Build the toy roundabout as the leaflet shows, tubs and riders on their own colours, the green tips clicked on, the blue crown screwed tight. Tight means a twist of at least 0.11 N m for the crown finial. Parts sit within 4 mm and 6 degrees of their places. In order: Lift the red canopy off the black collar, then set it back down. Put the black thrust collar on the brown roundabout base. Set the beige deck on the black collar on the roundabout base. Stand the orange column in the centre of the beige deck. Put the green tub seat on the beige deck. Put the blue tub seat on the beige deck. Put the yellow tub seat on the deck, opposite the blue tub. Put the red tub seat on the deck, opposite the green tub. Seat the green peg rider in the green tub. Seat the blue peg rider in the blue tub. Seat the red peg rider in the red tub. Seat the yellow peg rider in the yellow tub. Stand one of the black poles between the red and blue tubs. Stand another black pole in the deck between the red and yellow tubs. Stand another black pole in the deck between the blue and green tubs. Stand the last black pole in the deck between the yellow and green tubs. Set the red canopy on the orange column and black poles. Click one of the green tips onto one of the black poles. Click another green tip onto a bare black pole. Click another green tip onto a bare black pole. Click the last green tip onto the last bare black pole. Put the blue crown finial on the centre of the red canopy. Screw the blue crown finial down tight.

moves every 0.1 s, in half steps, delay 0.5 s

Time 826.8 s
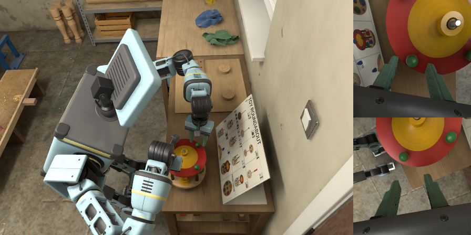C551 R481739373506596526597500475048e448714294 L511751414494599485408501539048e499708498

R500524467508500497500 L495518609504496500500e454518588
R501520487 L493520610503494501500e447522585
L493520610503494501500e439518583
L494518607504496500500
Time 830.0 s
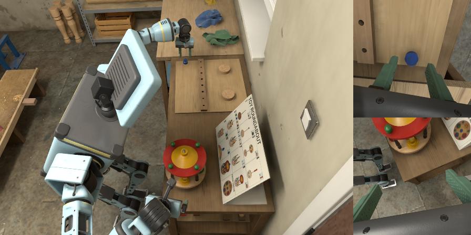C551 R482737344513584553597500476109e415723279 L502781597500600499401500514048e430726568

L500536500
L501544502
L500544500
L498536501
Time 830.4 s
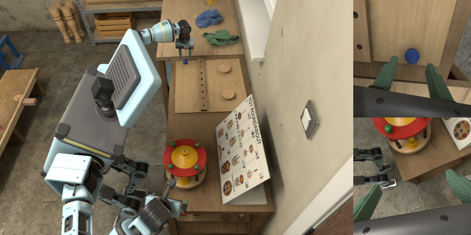C551 R482737344513584553597500476109e415723279 L502784599500600500401500514048e431727568

L500524500
hold
L500502500
R500500500 L500502500500498500460
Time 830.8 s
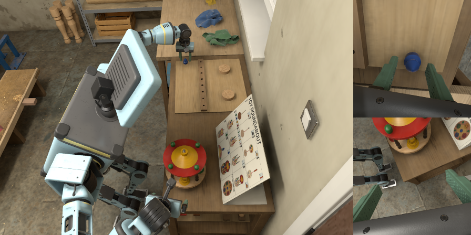C551 R482736344513584553597500476109e415723279 L502792600500600500401500514048e432727568

L500502500500498500460
L498502501500500500462
hold
hold
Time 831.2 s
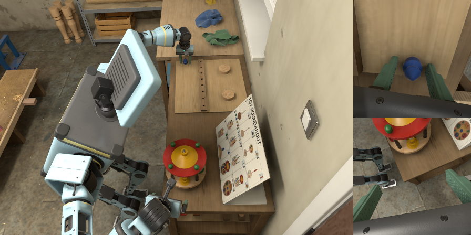C551 R482736344513584553597500476109e415723279 L502796600500600500401500514048e432727568

hold
L500482496
L499460487
L498448459500494500500
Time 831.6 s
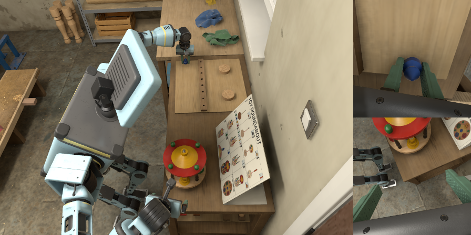C551 R482737344513584553597500476109e415723279 L502796600500600500401500514029e432727568

L499446430498486501500
L499452411499478503500e472504504
L497462401499468503500e476506503
L498466395500462500500e485502502
L497470393500458500500e492498503
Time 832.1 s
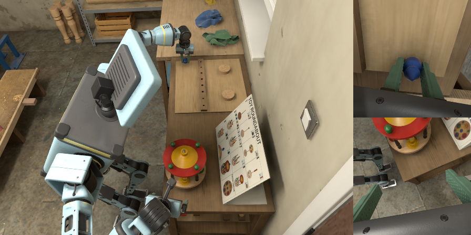C551 R482737344513584553597500476109e415723279 L502792598500600500401500514029e430727568

L497474393498456501500e503500501
L497474393498454501500e512500500
L499472392498454501500e519500500
L499472392498456501500
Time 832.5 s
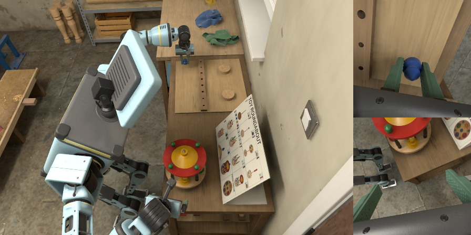C551 R482737344513584553597500476109e415723279 L501781580500600500400500497029e424727569

L499474392498456501500
L499474392498456501500
L497474393498456501500
L497474393498456501500
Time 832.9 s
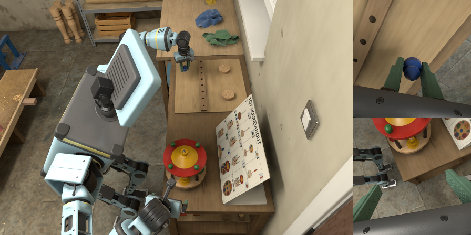C551 R482737344513584553597500476109e415723279 L500775557500600501406501465029e424727569

L499474392500456500500
L499472392500454500500
Re502500499 L498472395498454501500e579478472
L498474395498456501500e581474464
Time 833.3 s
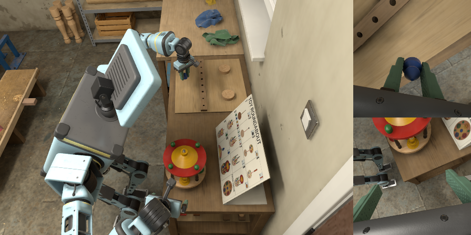C551 R482736344513584553597500476109e415723279 L500769533500600500423500436029e431726568

L498474395500456500500e586472456
L498474395500456500500e586474449
L500472394500454500500e585468440
L498472395498454501500e580464431
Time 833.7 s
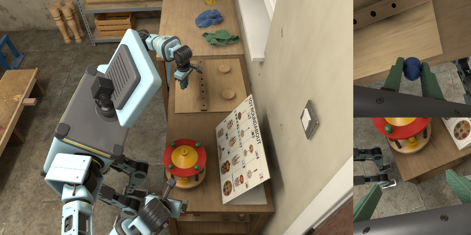C551 R482736344513584553597500476109e415723279 L499763510501600500449501414029e446723564

L498472395499456498500
L498474395499456498500
L498474395498456501500
L498472395498456501500
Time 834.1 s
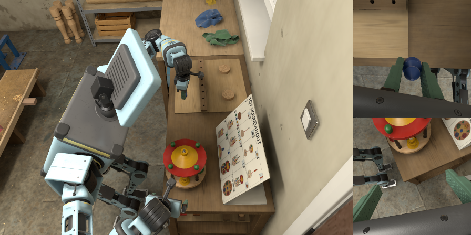C551 R482737344513584553597500476109e415723279 L498757486500600500481500402029e465717555

L498472395500456500500e544454404
L498472395500454500500
L498472395499456498500
L498474395499456498500
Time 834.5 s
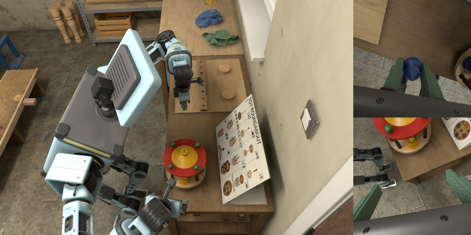C551 R482736344513584553597500476109e415723279 L498751463501600500515500401029e482709538

L500476394499458498500
L500480394500462500500e505468398
L496486396500472500500e499474400
L497496405499480498500e498488409
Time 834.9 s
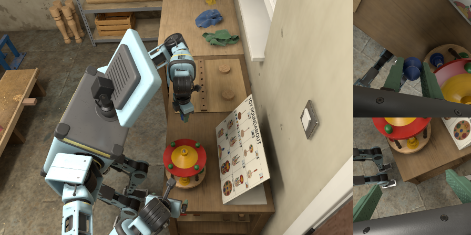C551 R482736344513584553597500476109e415723279 L497745442500600501543501410029e492700516

L499512430497488499500e500502432
L501524460
L502518485
L501506497
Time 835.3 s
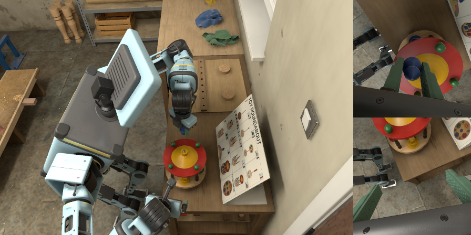C551 R482737344513584553597500476109e415723279 L496739416500600501572501431029e495693493

hold
hold
L500506500
L500512500
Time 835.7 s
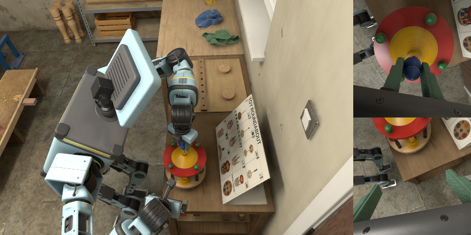C551 R482737343513584553597500476109e415723279 L495741400500600500579500439029e495692478

L500514500502500499500
L500512500
L499512498
L500512500500508500500
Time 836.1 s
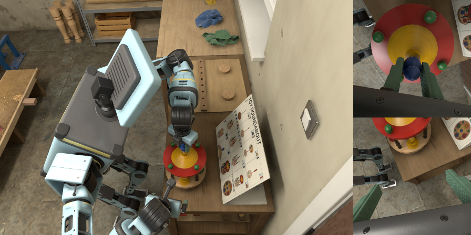C551 R482736344513584553597500476109e415723279 L496742400500600500579500439029e495693477

L498508501498546501500
L498504501498588501500e507516503
L498504501498606501500
L498504501498610501500
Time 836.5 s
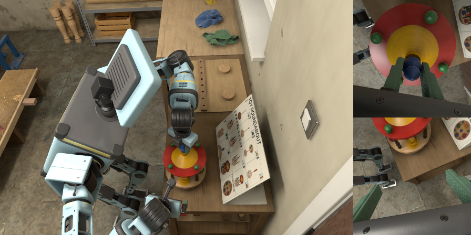C551 R482736344513584553597500476109e415723279 L496745400501600500579500438029e495694477

L499504503498612501500
L499504503498612501500e507522500
L499504503498610501500
L499504503498610501500
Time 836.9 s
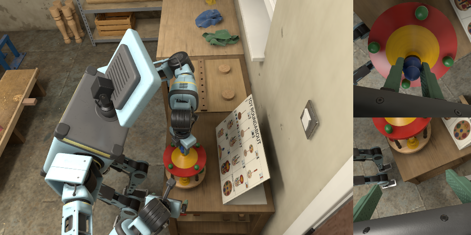C551 R482736344513584553597500476109e415723279 L495746400501600500562500422029e496696477

L499504503498612501500e506522499
L500504504498612501500
L500504504498612501500
L500504504501612502500e503516498
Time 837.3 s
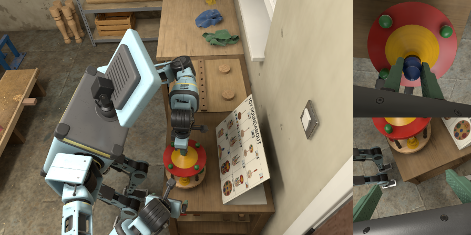C551 R482737344513584553597500476109e415723279 L495746400500600500473500404029e498701477

L500504504501610502500
L503504505500610500500
L502504503500612500500
L504504502501612502500e502512499
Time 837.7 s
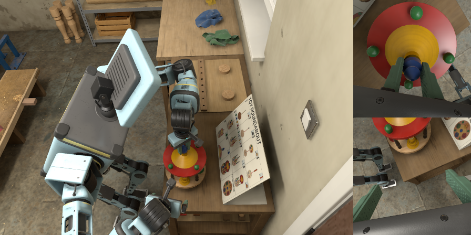C551 R482736344513584553597500476109e415723279 L495746400500600499411500455029e499706477

L504504502500610500500
L504504502500610500500e499498503
L504504502500608500500e498490501
L504504502500606500500
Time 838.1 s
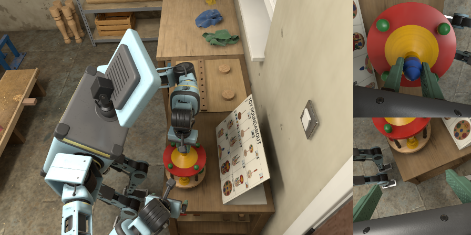C551 R481737343513584553597500476109e415723279 L495746400500600499407500536029e500710476

L506504501500608500500e502510499
L506504501500610500500e498486504
L503504501500610500500
L504504500500610500500e500502500
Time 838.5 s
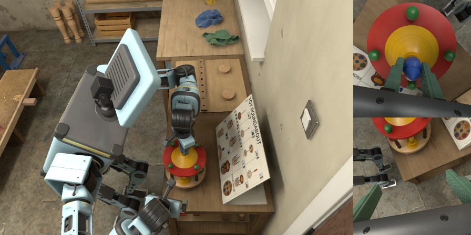C551 R481737344513584553597500476109e415723279 L495746400499600500465500594029e500711475

L504502500498610501500
L504502500498606501500
L503504501499570498500
L503504501499526498500
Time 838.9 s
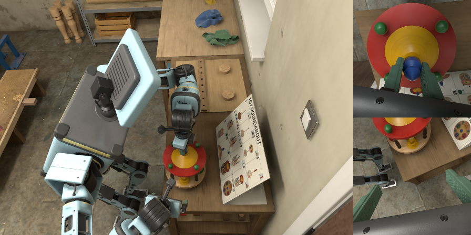C551 R481736344513584553597500476109e415723279 L495746400500600501544500590029e500710475

hold
hold
hold
hold
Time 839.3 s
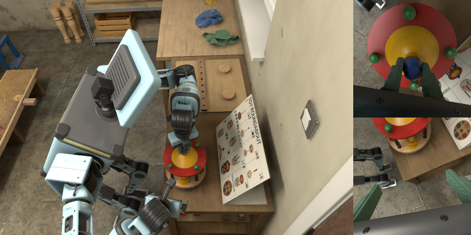C551 R481736344513584553597500476109e415724279 L495746400500600501596500529029e500712474

L504502500500500500510
hold
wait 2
L498498501500484500500e496476509
L497494502500442500500e492454514
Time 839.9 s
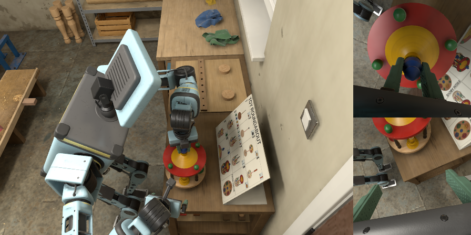C551 R481736344513584553597500476109e415724279 L495746400501600501598499518029e500712474

L495490503500406500500
L497494502500394500500e495478508
L500500500500394500500
L500500500502392499500e495480503
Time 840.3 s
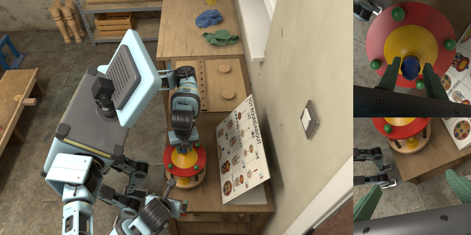C551 R482737344513584553597500476109e415724279 L496747400501600501598499518039e500713474

L500500500502392499500
L500498500500394500500e493476504
L500500500500392500500
L500500500502392499500
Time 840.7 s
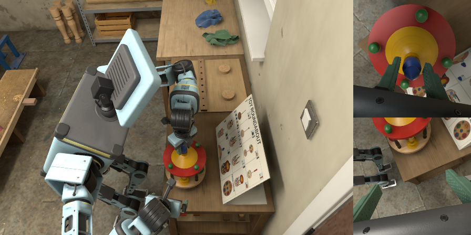C551 R482736344513584553597500476109e415723279 L495745400500600501578499563039e499705476

L500500500500394500500e493480504
L500500500500396500500
L500500500500396500500
L500500500503394501500
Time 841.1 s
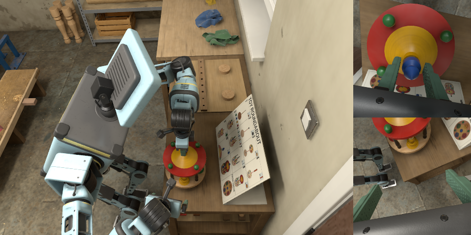C551 R482736344513584553597500476109e415723279 L495745400500600501507499600039e498701477

L500500500501394502500
L500500500500394500500
L498498501502394499500e488472503
L498500501502392499500
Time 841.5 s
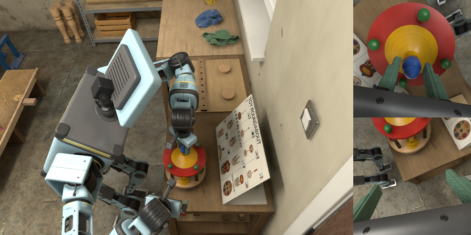C551 R482737344513584553597500476109e415723279 L495745400500600500426500567039e496696478

L499500498500392500500e486470500
L500500500500392500500
L500500500500392500500e485470498
L500500500501394502500
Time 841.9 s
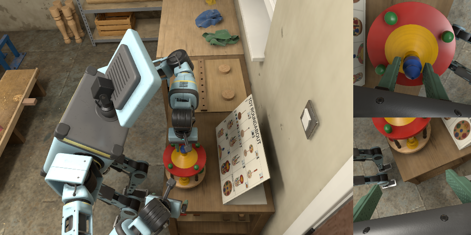C551 R482736344513584553597500476109e415723279 L495745400499600500400499492039e495693478

L500498500501394502500e480468494
L500500500502392499500
L500500500502392499500
L500500500500394500500e476466492
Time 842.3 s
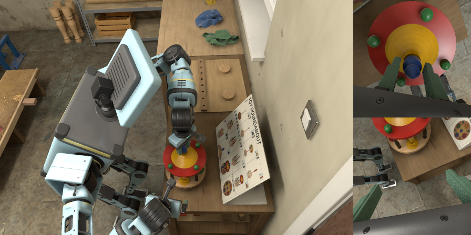C551 R482736344513584553597500476109e415723279 L495745400500600499438500422039e492686478

L500500500500406500461
L499500498500446500500
L500500500
hold
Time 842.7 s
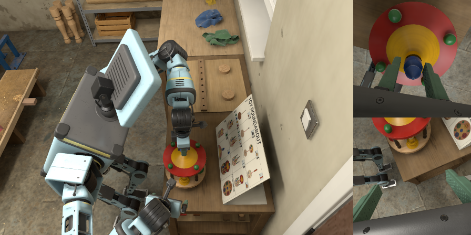C551 R482737344513584553597500476109e415723279 L495745400500600500515500401039e488680477

L498500501500516500500e510514505
L498500501500560500500e535546514
L499500503500598500500
L499500503498614501500
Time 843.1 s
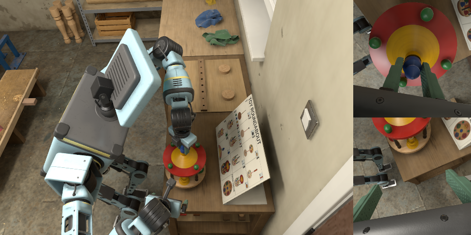C551 R482736344513584553597500476109e415723279 L495745400501600499571499430030e483674475

L498500501498616501500e521536508
L500500500498616501500
L501500502498616501500e517530504
L501500502497614499500
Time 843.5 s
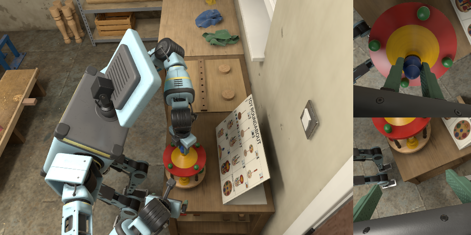C551 R482737344513584553597500476109e415723279 L495745400501600500557499418029e487678476

L501500502497614499500
L501500502498614501500e513530499
L501500502498614501500
L500500500498614501500e510524496
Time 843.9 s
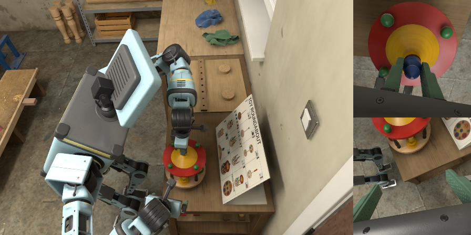C551 R482737344513584553597500476109e415724279 L495745400500600500474500403029e492687477

L500500500498614501500
L500500500498614501500e509526499
L503500501499614503500
L503500501501614502500e506520494
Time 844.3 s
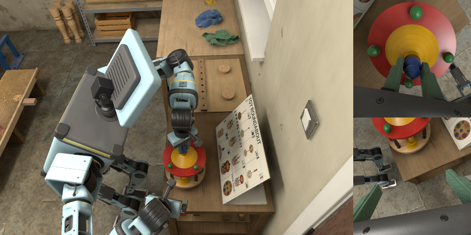C551 R482737344513584553597500476109e415723279 L495745400500600500409500458029e495694478

L500500500500614500500
L500500500500614500500e504516495
L499500498498616501500
L499500498500616500500
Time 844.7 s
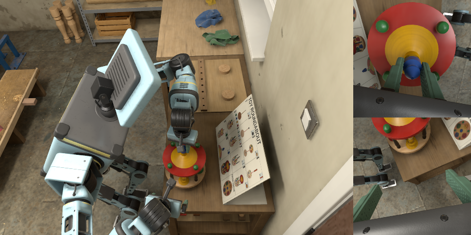C551 R482737344513584553597500476109e415723279 L495745400500600500409500542029e497699477

L499500498500614500500e503514493
L499500498498614501500
L499500498498614501500
L499500498498614501500e502514496
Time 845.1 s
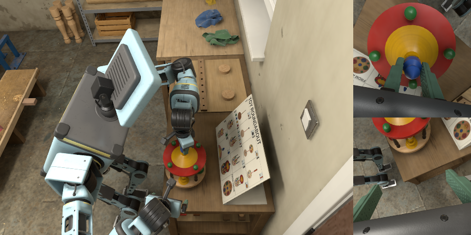C551 R482736344513584553597500476109e415723279 L495745400500600500474500596029e499704477

L499500498498600501500
L499500498498558501500
hold
hold
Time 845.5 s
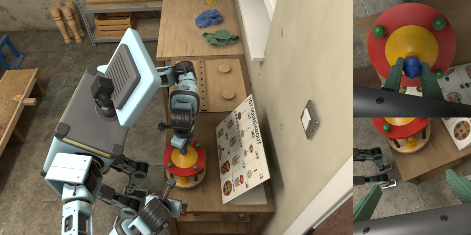C551 R482736344513584553597500476109e415723279 L495746400501600501557499582029e500708476

L500500500500500500510
hold
L500500500499498503500
L498500501499464503500e495470510
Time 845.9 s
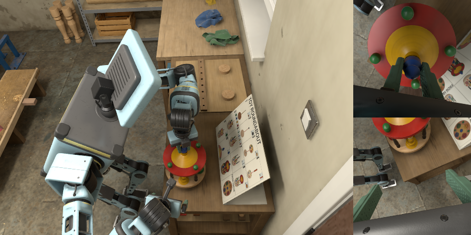C551 R482736344513584553597500476109e415724279 L495746400501600500596499528029e500711475

L500500504500418500500
L500498504502392499500e494470509
L500500500500386500500
L500500500500386500500e494478506
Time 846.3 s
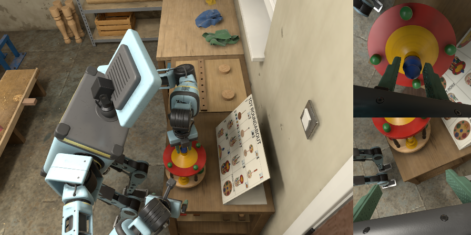C551 R482736344513584553597500476109e415724279 L495746400501600500596499527039e500711475

L500502500500386500500
L500498500502386499500e492474503
L500498500502386499500
L500500500500388500500
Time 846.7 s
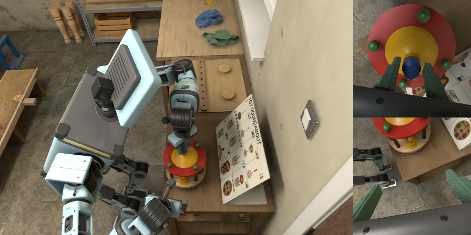C551 R482736344513584553597500476109e415723279 L495746401500600501570499571039e499705477

L500502500500392500500e494482501
L500500500501394502500
L500498500501390502500
L500500500502386499500
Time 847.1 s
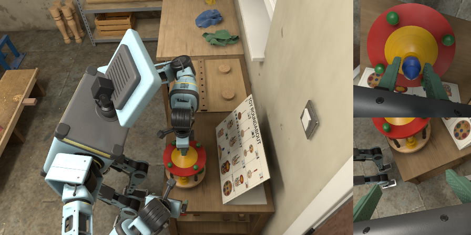C551 R482736344513584553597500476109e415723279 L495746401500600500491500600039e498700478

L500500500502386499500
L499500498500386500500e488472503
L500500500500386500500
L498500501503388501500e484468501
